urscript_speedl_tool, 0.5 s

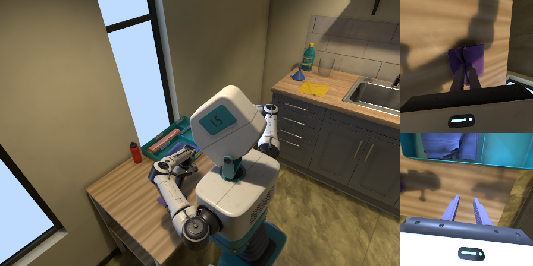R 24 990 1136, -3 100 -4, 66 5 75, 43. L -215 1096 857, -36 84 -41, -55 -54 -64, 13. Base. Camera 1132, -4 62 79, 100 7 0

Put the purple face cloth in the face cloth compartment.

speedl(in_tool([0.000, 0.000, 0.000, 0.00, 0.00, 0.00]), a=5) # right
rq_move(170) # right
speedl(in_tool([0.000, 0.001, -0.005, 0.09, 0.00, 0.00]), a=5) # left
rq_move(195) # left
set_base([0.000, 0.000, 0.000])
